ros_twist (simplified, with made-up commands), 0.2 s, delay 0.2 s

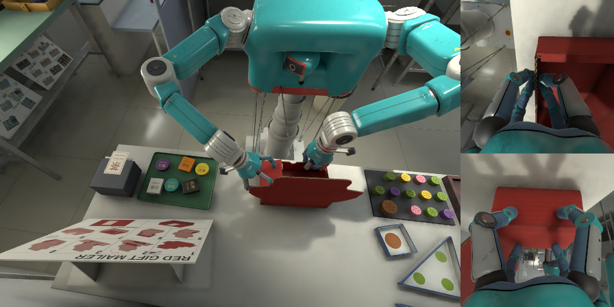R 496 -126 76, 0 62 -78, -75 51 41, 77, tips 0 -46 123, 45 0 123, 0 45 123, -47 0 124. L 423 30 51, -3 -9 -100, 67 74 -9, 0, tips 0 6 122, 7 0 123, 0 -8 122, -7 0 122. Base. Camera 815 -180 732, -52 -9 -85, -11 99 -4

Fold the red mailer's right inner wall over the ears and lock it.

right_twist: {linear: {x: 0.000, y: 0.000, z: 0.000}, angular: {x: 0.00, y: 0.00, z: 0.00}}
right_gripper: {position: 0.079}
right_thumb: {thumb_x: 0.000, thumb_y: 0.000, thumb_z: 0.000}
right_index: {index_x: 0.000, index_y: 0.000, index_z: 0.000}
right_middle: {middle_x: 0.000, middle_y: 0.000, middle_z: 0.000}
right_ring: {ring_x: 0.000, ring_y: 0.000, ring_z: 0.000}
left_twist: {linear: {x: 0.000, y: 0.000, z: 0.000}, angular: {x: 0.00, y: 0.00, z: 0.00}}
left_gripper: {position: 0.000}
left_thumb: {thumb_x: 0.000, thumb_y: 0.000, thumb_z: 0.000}
left_index: {index_x: 0.000, index_y: 0.000, index_z: 0.000}
left_middle: {middle_x: 0.000, middle_y: 0.000, middle_z: 0.000}
left_ring: {ring_x: 0.000, ring_y: 0.000, ring_z: 0.000}
cmd_vel: {linear: {x: 0.000, y: 0.000}, angular: {z: 0.00}}
